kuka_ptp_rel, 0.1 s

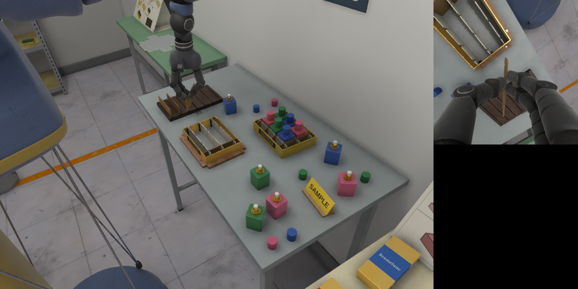R joints 87 16 -110 103 -68 -6 52, 644 68 141, -3 6 -100, -56 82 7, 0, tips 0 -10 176, 15 9 177, -15 9 177. Torso joints 885. Base. Camera 39 -762 748, 50 58 -65, 71 -70 -8

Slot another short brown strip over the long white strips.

PTP_REL {A1 -0.36, A2 1.77, A3 0.29, A4 1.89, A5 -0.17, A6 -1.29, A7 3.96}
